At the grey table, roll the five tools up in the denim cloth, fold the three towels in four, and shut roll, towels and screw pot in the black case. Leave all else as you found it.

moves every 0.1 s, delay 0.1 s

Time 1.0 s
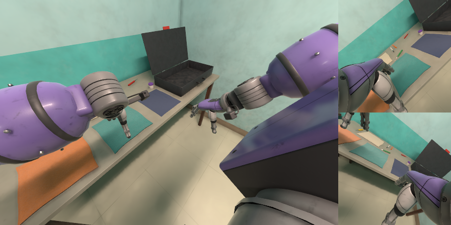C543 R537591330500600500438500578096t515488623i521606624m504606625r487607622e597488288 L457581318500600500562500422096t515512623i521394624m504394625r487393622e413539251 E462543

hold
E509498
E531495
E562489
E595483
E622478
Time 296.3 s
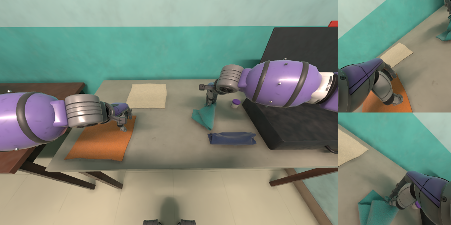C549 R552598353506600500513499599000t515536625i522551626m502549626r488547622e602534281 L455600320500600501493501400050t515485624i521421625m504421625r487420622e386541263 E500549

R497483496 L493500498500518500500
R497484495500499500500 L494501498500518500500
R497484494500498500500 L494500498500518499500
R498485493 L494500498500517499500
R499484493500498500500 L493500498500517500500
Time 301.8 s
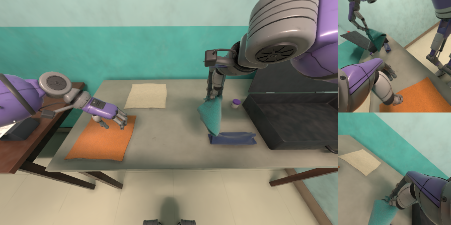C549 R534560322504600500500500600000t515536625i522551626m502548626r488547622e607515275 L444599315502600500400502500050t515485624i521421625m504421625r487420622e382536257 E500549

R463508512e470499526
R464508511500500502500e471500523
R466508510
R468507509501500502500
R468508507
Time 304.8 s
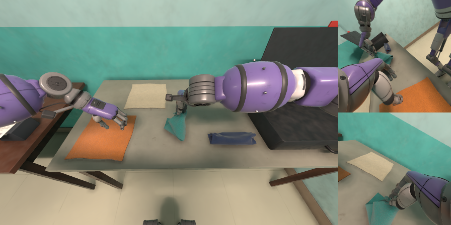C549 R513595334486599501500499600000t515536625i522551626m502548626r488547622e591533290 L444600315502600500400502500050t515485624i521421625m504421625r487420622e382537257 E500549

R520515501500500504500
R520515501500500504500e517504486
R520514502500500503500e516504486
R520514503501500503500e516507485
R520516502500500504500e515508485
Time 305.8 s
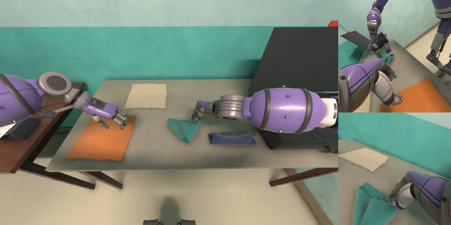C549 R534611336473596501500499600000t515536625i522551626m502548626r488547622e608540275 L444600315502600500400502500050t515485624i521421625m504421625r487420622e382536257 E500549

R516511502500500503500
R515510502500500503500
R514509502501500503500
R513508502
R513508502500500502500
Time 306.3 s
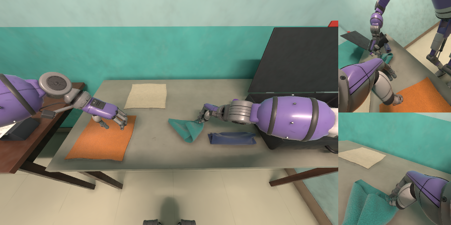C549 R542616337467594501500499600000t515536625i522551626m502548626r488547622e612542269 L444600315502600500400502500050t515485624i521421625m504421625r487420622e382536257 E500549

R512508502500500502500
R512507502500500502500
R511506502500500502500
R510506501500500502500
R510505501500500502500
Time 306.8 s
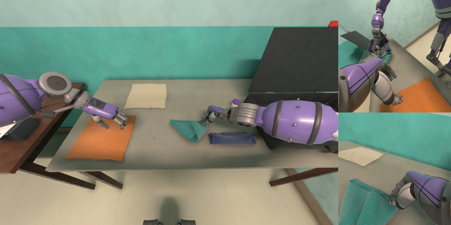C549 R548620338464593501499499600000t515536625i522551626m502548626r488547622e614543266 L444600315502600500400502500050t515485624i521421625m504421625r487420622e382536257 E500549

R506503501
hold
hold
R500501507500500498500
R500501514500500497500e492496513
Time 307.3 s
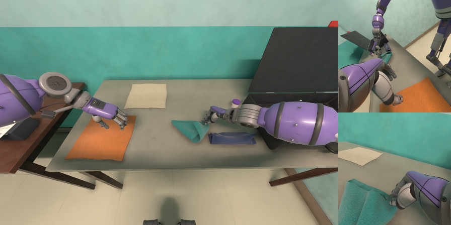C549 R550621339463593501500499600000t515536625i522551626m502548626r488547622e615543265 L444600315502600500400502500050t515485624i521421625m504421625r487420622e382536257 E500549

R500500516500500497500
R500499516500500497500
R500500516500500496500
R499500516500500496500
R498501516500501495500
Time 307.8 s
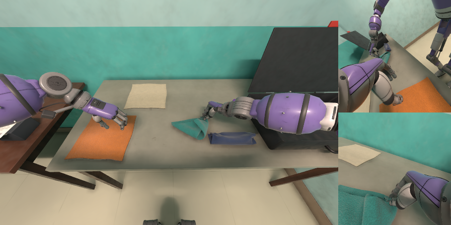C549 R550621347469595501499499600000t515536625i522551626m502548626r488547622e610541272 L444600315502600500400502500050t515485624i521421625m504421625r487420622e382537257 E500549

R497501516500501494500
R497502515501500493500
R497503514501500494500
R498502509500500496500
hold
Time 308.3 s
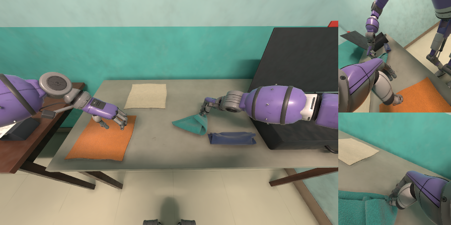C549 R549622355478598501500499600000t515536625i522551626m502548626r488547622e604541279 L444600315502600500400502500050t515485624i521421625m504421625r487420622e382537257 E500549

hold
R500501500
hold
Rt502521491i498490495m502498497r499506501
Rt501503498i499508501m501511500r499513501
Rt500490500i500516500m501520501r499521500
Rt500486500i500517500m501515499r500518500
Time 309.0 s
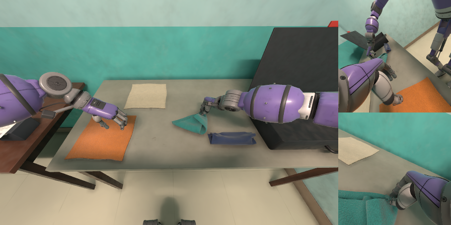C549 R549622355479598501500499600003t515538624i521556626m503555626r487556623e603541280 L444600315502600500400502500050t515485624i521421625m504421625r487420622e382537257 E500549

Rt500484500i500514498m501513499r501510499
Rt500488500i500505499m501505499
Rt500492500m500502500
hold
R500499500t500505500r500497500
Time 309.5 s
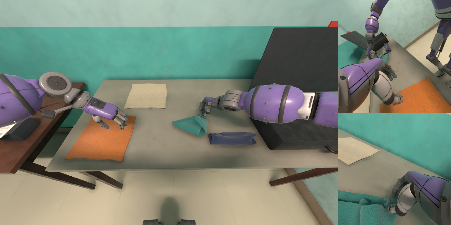C549 R549622355479598501500499600034t515520624i521570625m504570625r488569621e603541280 L444600315502600500400502500050t515485624i521421625m504421625r487420622e382537257 E500549

R500498500t500513499i500497500m500499500
R500496500t501520496i500493498m500496499
R500496500t501520495i499491498m500495499
R500497501t501510498i500495499r500498500
Rt500500501i500500501r500497500
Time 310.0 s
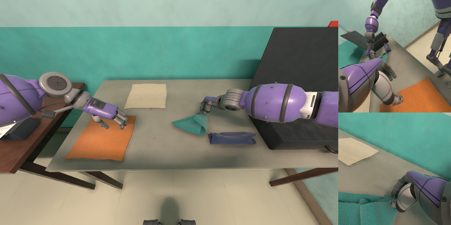C549 R549621355479598501500499600008t516541620i521562623m504565624r488566621e604540279 L444600315502600500400502500050t515485624i521421625m504421625r487420622e382537257 E500549

Rt499494502r500496500
Rt499494502m500499501r500496500
Rt499495502i500501501m500500501
R500497500t500495502i500502501m500501501r500499500
R500492499t500491502i500506501m500505501r500506500e501492500
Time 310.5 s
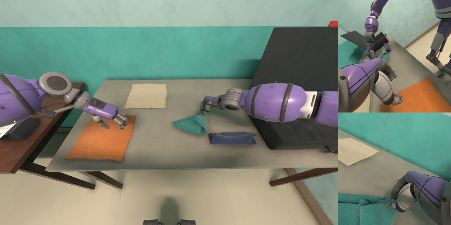C549 R549620355479598501500499600014t515535623i521564625m504564625r488561621e604540279 L444600315502600500400502500050t515485624i521421625m504421625r487420622e382537257 E500549

R500488499t500485501i500510500m500510500r500513500
R500487500t500485501i500511500m500511500r500513500
R500488500500498500500r500510500
R499489500500495499500t500495500
R499490500499492497500
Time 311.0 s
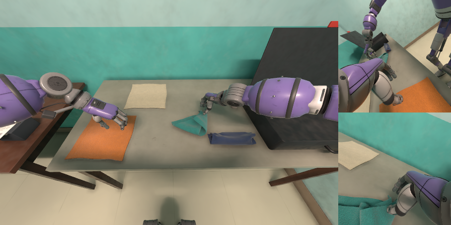C549 R549614355480598501498499600043t515518625i521576625m504576625r488576622e605537279 L444600315502600500400502500050t515485624i521421625m504421625r487420622e382537257 E500549

R498491500499488496500
R496491499499485495500
R495492497499483495500
R494492496498483495500e495486505
R492492495498484495500e494488506
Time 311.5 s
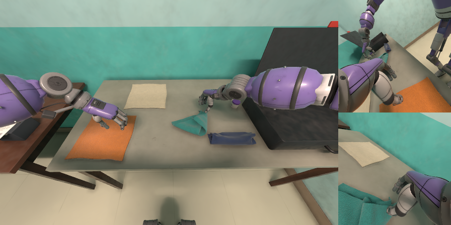C549 R548610354488599495472502596045t515517625i521577625m504577625r488577622e604531280 L444600315502600500400502500050t515485624i521421625m504421625r487420622e382537257 E500549

R491493494499484494500e495490504
R490494493499483494500
R489494492499483495500
R489496491498484495500
R488496491498484495500
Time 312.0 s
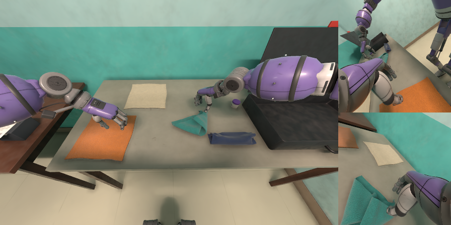C549 R543606350501600491445508583045t515517625i521577625m504577625r488577622e601526283 L444600315502600500400502500050t515485624i521421625m504421625r487420622e382537257 E500549

R487496491499484495500
R489498492499487496500
R494499495499493498500
hold
hold
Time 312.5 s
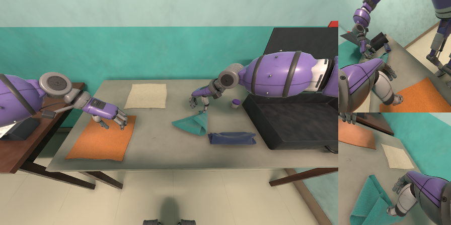C549 R538605347510599490429514570045t515517625i521577625m504577625r488577622e598526285 L444600315502600500400502500050t515485624i521421625m504421625r487420622e382537257 E500549

hold
R498500496499494497500t500496500i500504500m500504500r500504500
R495501492498487493500t500492500i500507500m500508500r500508500
R494502490498485492500t500493500i500507500m500507500e490494507
R495502490497485492500i500504500
R496502491497485492500
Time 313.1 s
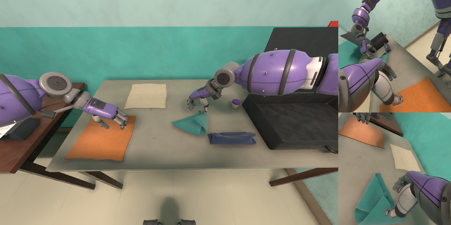C549 R537605344519598490421521558057t515511625i521583626m504583625r487584622e596525287 L444600315502600500400502500050t515485624i521421625m504421625r487420622e382537257 E500549

R496503492497485493500
R496503492497484493500
R497504492498485493500
R497505493498484492500
R498505493497484492500
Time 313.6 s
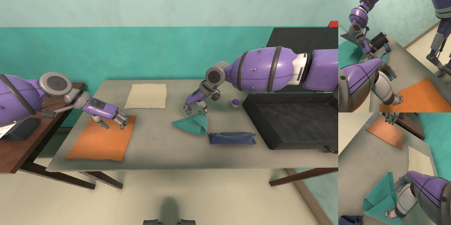C549 R536607339535594493412535532060t515509625i521584626m504584625r487585622e590525290 L444600315502600500400502500050t515485624i521421625m504421625r487420622e382537257 E500549

R498505495497485492500
R498505496498485492500e485498508
R499506496498485492500
R499505496497485493500
R499506497497486493500
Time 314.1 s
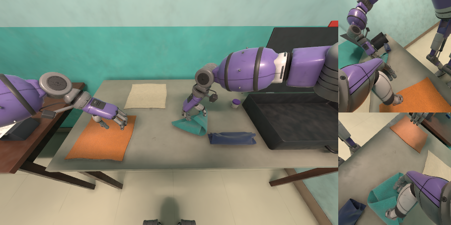C549 R535609337549587502413549504060t515509625i521584626m504584625r487585622e583524294 L444600315502600500400502500050t515485624i521421625m504421625r487420622e382537257 E500549

R499507499498488493500
R500510500499493494500
R502512500501496496500
R503511500501498496500
R503509500501498496500
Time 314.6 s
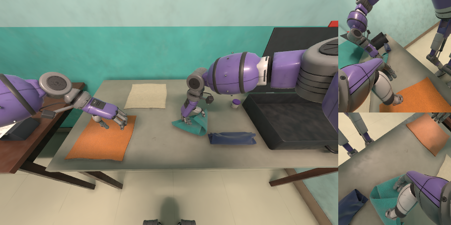C549 R536614336558581509420559487060t515509625i521584626m504584625r487585622e578527297 L444600315502600500400502500050t515485624i521421625m504421625r487420622e382536257 E500549

R505506500
R506502500
R508500500
R509500500e505497498
R511500499e507496497
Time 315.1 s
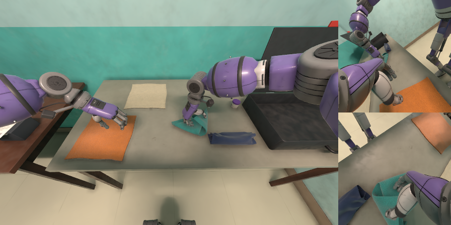C549 R539616336560579511422561486060t515509625i521584626m504584625r487585622e578528297 L444600315502600500400502500050t515485624i521421625m504421625r487420622e382537257 E500549

R512500499e508499497
R513500500e509499496
R513500500e509500496
R509500500e505499498
hold
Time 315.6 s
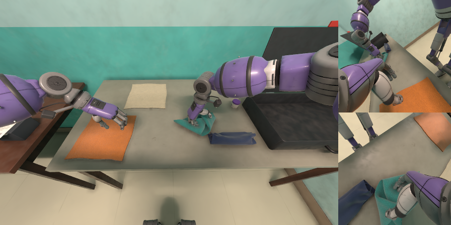C549 R545616336560579511422561486060t515509625i521584626m504584625r487585622e582527295 L444600315502600500400502500050t515485624i521421625m504421625r487420622e382537257 E500549

hold
hold
hold
hold
hold
R501493500t500499500i500501500m500501500r500501500
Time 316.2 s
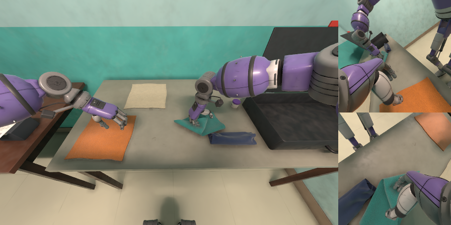C549 R546616336560579511422561486060t515509625i521584626m504584625r488585622e582526295 L444599315502600500400502500050t515485624i521421625m504421625r487420622e382536257 E500549

R502486500t500495500i500505500m500505500r500505500
R503486500500500501500
R503491500499501503500
R503495501499502509500
R504498503498504515500
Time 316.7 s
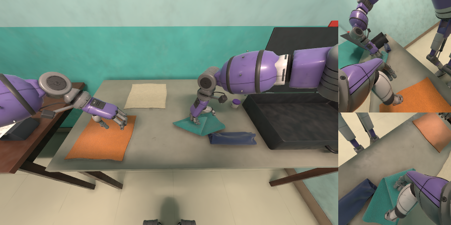C549 R547611336559580510421560486069t515505625i521589626m504589625r487589622e585524293 L444599315502600500400502500050t515485624i521421625m504421625r487420622e382536257 E500549

R505500504498504517500
R505500505499504517500
R504500506499504518500
R504501506498504518500e514514489
R504502506498504518500e511514491
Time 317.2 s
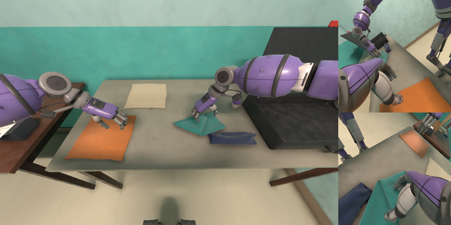C549 R548611338532595505406533491069t515505625i521589626m504589625r487590622e596530287 L444599315502600500400502500050t515485624i521421625m504421625r487420622e382536257 E500549

R504502506499504518500
R505503505499504518500
R505502504499504518500
R505503502498503518500
R506504501499502518500
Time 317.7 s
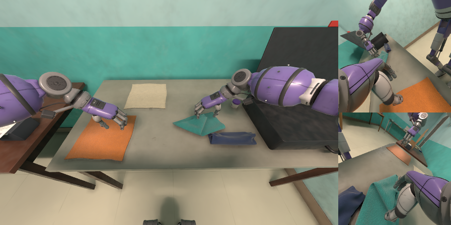C549 R549612341499600501400499498069t515505625i521589626m504589625r487590622e601540281 L444599315502600500400502500050t515485624i521421625m504421625r487420622e382536257 E500549

R507504500500501518500
R507504500500500517500
R504503500500500510500
hold
hold
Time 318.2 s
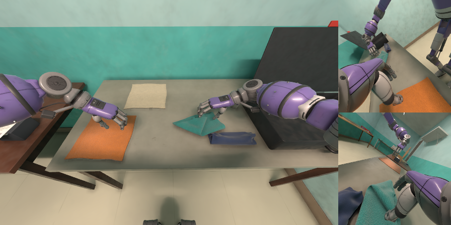C549 R551614341469595500405469500069t515505625i521589626m504589625r487590622e602550278 L444600315502600500400502500050t515485624i521421625m504421625r487420622e382537257 E500549

R500500500500500500500
hold
R500501500
R499506500500500501500
R498511500
R498513500500500501500
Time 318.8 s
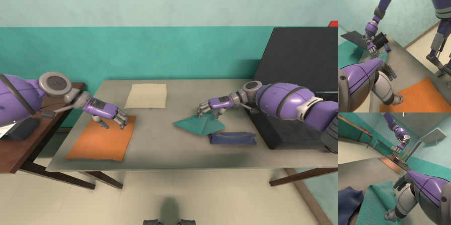C549 R551615341468595500405468500069t515505625i521589626m504589625r487590622e602551278 L444600315502600500400502500050t515485624i521421625m504421625r487420622e382537257 E500549

R497513500500500502500e494513500
R496512500e494514499
R496510500500500501500e494511500
R493505501e495507501
R491503501e496505501
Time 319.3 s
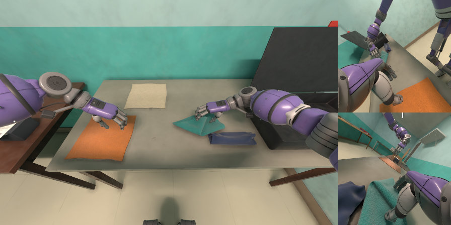C549 R549621341466594500406466500070t515505625i521589626m504589625r487590622e599557278 L444600315502600500400502500050t515485624i521421625m504421625r487420622e382537257 E500549

R489501501
R490501501
R490501501
R490500500
R489500500
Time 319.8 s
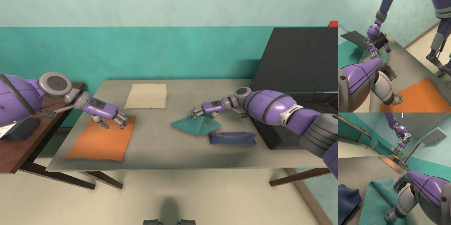C549 R543622342466594500406466500070t515504624i521589626m504589625r487590622e597558279 L444600315502600500400502500050t515485624i521421625m504421625r487420622e382537257 E500549

R490500501
R490500501
R490499500
R491495499
R493491498
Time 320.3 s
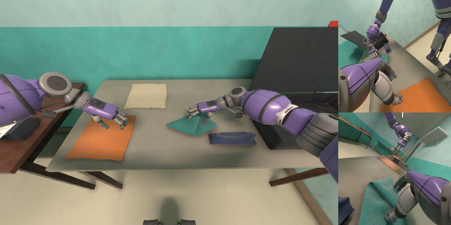C549 R538621342466594500406466500070t515504624i521589626m504589625r487590622e596559280 L444600315502600500400502500050t515485624i521421625m504421625r487420622e382537257 E500549

R493488497
R494488497
R494489497
R493489496
R493490494
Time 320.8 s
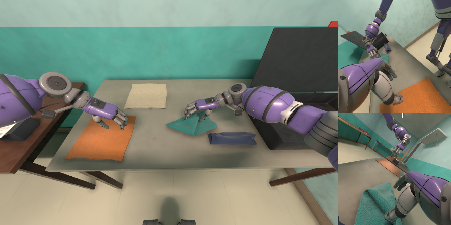C549 R534615340466594500406466500070t515504624i521589626m504589625r487590622e598556279 L444600315502600500400502500050t515485624i521421625m504421625r487420622e382537257 E500549

R493491492
R491492489e507493497
R490493488
R491493487
R491493486
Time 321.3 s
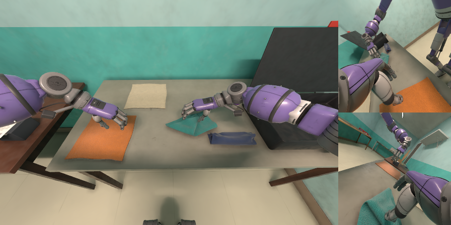C549 R529611335466594500406466500070t515504624i521589626m504589625r487590622e602553277 L444600315502600500400502500050t515485624i521421625m504421625r487420622e382537257 E500549

R491494486
R489495486
R489497485
R489499484500500499500
R489501484
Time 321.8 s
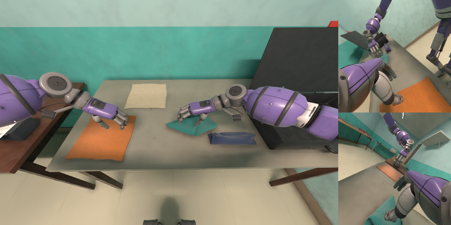C549 R524608327466594500406466500070t515504624i521589626m504589625r487590622e605552274 L444600315502600500400502500050t515485624i521421625m504421625r487420622e382537257 E500549

R488501483500500499500e503495499
R488502483499500498500
R489501484
R494500490
hold
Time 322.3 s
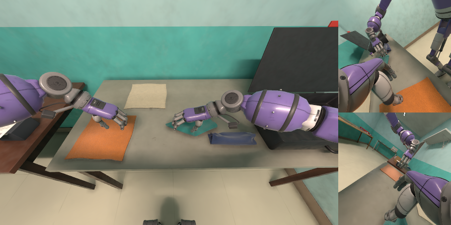C549 R518609318469595500405469500070t515504624i521589626m504589625r487590622e607550273 L444600315502600500400502500050t515485624i521421625m504421625r487420622e382537257 E500549

R500500500
hold
R501500502500499499500t500503500i500498500m500497500r500497500
R509495508500498497500t500508500i500492500m500492500r500492500
R517491514500497496500t500512500i500489500m500488500r500488500
R521490517501497495500t500501500i500500499m500499500r500495500
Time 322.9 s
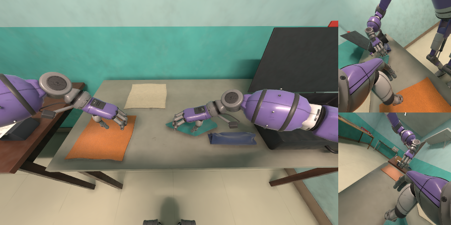C549 R519608319471596499404471499064t515507625i521586626m504586625r487586622e607549274 L444600315502600500400502500050t515485624i521421625m504421625r487420622e382537257 E500549

R522491517501497494500t500508500i500497500m500498500r500495500
R522493518500497494500t500500499i500497500m500497500r500498500
R521495518500496494500t500503500r500497500e494491509
R521497518500496494500t500502500i500498500m500499500
R522498518501496494500t501514498i500493499m500497499
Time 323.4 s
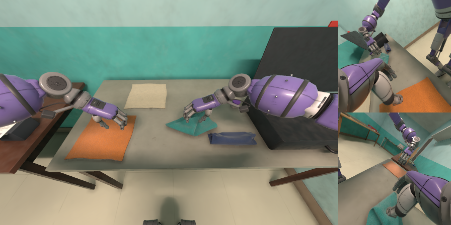C549 R531604329480598499402480492048t515515624i521578625m504578625r488578622e605545276 L444600315502600500400502500050t515485624i521421625m504421625r487420622e382537257 E500549

R522500518501495494500t500501500i500498500m500499500
R522501519501495494500t500505500i500496500m500497500
R522501519501495494500t499494501i500502501m500500501
R522501518501495494500
R522502519501495493500t500496500i500502500m500501500
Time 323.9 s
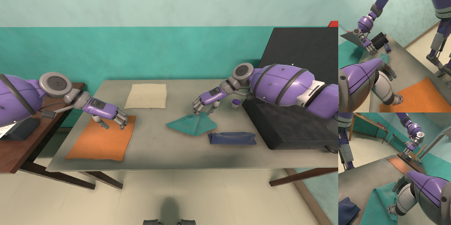C549 R544604338491600499402491483039t515521624i521574625m504576625r488577622e600543282 L444600315502600500400502500050t515485624i521421625m504421625r487420622e382537257 E500549

R520503518501496494500
R512502511501498496500
R504501503
hold
R500500500500500500500
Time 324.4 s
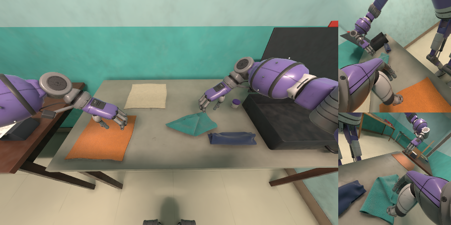C549 R552605345499600500403499478044t515517624i521576625m504577625r488577622e595543286 L444600315502600500400502500050t515485624i521421625m504421625r487420622e382537257 E500549

hold
hold
R500513500501500500500t500503500i500497500m500497500r500497500e499502500
R501525500502500500500t500505500i500495500m500495500r500495500
R502528500502500500500t500505500i500495500m500495500r500495500
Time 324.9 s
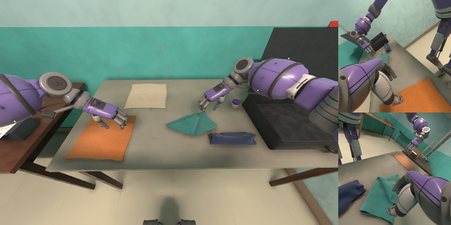C549 R552607346499600500403499477043t515517624i521576625m504576625r488576622e595543286 L444600315502600500400502500050t515485624i521421625m504421625r487420622e382537257 E500549

R501526500503500501500t500504500i500498500m500499500
R501522500503500501500t501512498i500494499m500497499
R500518499502500500500t500501500i500499500m500499500
R500514500502500500500
R500512500
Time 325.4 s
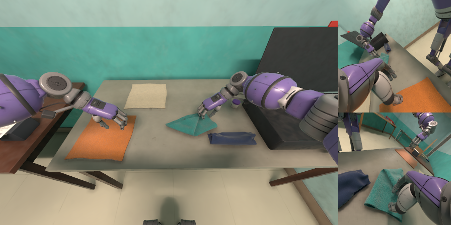C549 R553620346498600504403499477026t516528623i521568625m504570625r488571622e593550286 L444600315502600500400502500050t515485624i521421625m504421625r487420622e382537257 E500549

R500510500i500501500
R500508500i500501500
R500507500
R500506500
R500504500
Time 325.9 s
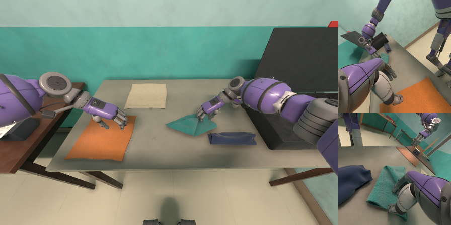C549 R553625346498600505403499477032t515523624i521571625m504571625r488571622e592552286 L444600315502600500400502500050t515485624i521421625m504421625r487420622e382537257 E500549

R500503500
R500503500t500499500
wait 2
R499503500t500504500i500496500m500495500r500495500
R498503499
R498503499i500496500m500495500r500495500
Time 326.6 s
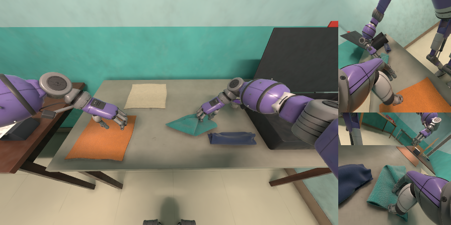C549 R552626346498600506403499477029t515524624i521569625m504568625r488569622e591553286 L444600315502600500400502500050t515485624i521421625m504421625r487420622e382537257 E500549

R498503499t500504500i500496500m500495500r500495500
R498503499t500504500i500496500m500495500r500495500
R498503499t500504500i500496500m500495500r500495500
R498503499t500504500i500496500m500495500r500495500
Rt500504500i500496500m500495500r500495500
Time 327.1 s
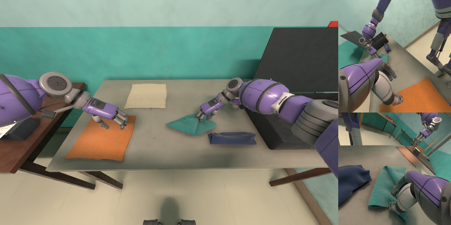C549 R551626345498600506403499477018t515529624i521562625m504562625r488561622e592553286 L444600315502600500400502500050t515485624i521421625m504421625r487420622e382537257 E500549

R499503499t500505500i500496500m500495500r500495500
R498503499t501505500i500496500m500494500r500495500
R498503499t501505500i500496500m500494500r500495500e499498502
R498503499t501506500i500495500m500494499r500495500
Rt501502499i500495500m500493499r500494500
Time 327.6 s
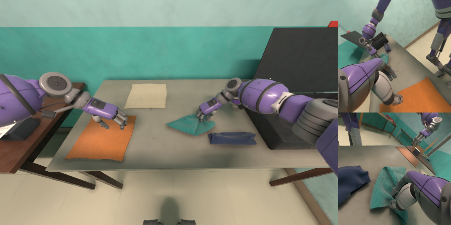C549 R550626345498600506403499477009t514532625i521557625m504555626r487553622e592553286 L444600315502600500400502500050t515485624i521421625m504421625r487420622e382537257 E500549

Ri500494500m500493499r500494500
Ri500493499m500493499
Ri500493498m501496499
Rt501510498m501497498
Rt502521494i499490496m501494497
Rt504531489i498484493m501491495
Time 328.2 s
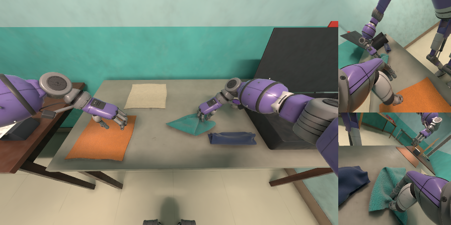C549 R549625345498600506403499477007t514529625i522552626m504550626r487547622e592552286 L444600315502600500400502500050t515485624i521421625m504421625r487420622e383537257 E500549

Rt504533487i498483492m501490495
Ri497483492
R501501499i498482492
R501496499m500489494
R500491499t504531487
